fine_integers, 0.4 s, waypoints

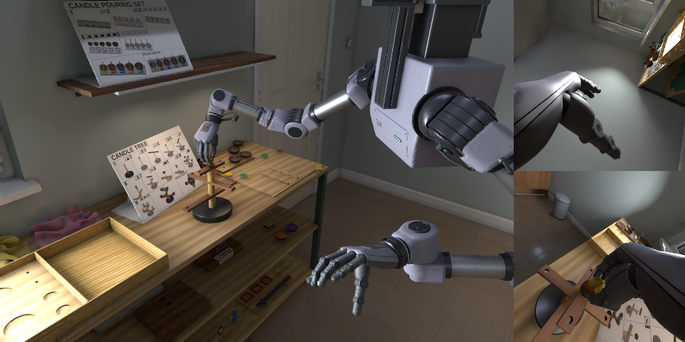R 574 -449 251, 0 -1 -100, 54 84 0, 25, tips 14 25 124, 22 67 125, 5 65 126, -11 40 66, -27 38 59. L 314 365 309, 59 53 -61, -77 13 -62, 96, tips 15 12 123, 26 -105 124, 5 -106 125, -16 -106 122, -40 -102 103. Base. Camera 533 897 851, -10 -89 -44, -99 10 1
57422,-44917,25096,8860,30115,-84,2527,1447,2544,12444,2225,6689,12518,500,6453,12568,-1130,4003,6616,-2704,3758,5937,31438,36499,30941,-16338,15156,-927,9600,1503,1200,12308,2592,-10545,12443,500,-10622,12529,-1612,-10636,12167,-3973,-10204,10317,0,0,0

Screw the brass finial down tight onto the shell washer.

57325,-44948,25049,13798,28226,-105,879,1532,3540,12217,2221,6067,12397,500,6282,12361,-1135,4007,6088,-2705,3759,5604,31433,36519,30926,-16338,15155,-928,9600,1500,1194,12310,2592,-10540,12445,500,-10616,12531,-1612,-10635,12167,-3972,-10201,10319,45,-5,-1
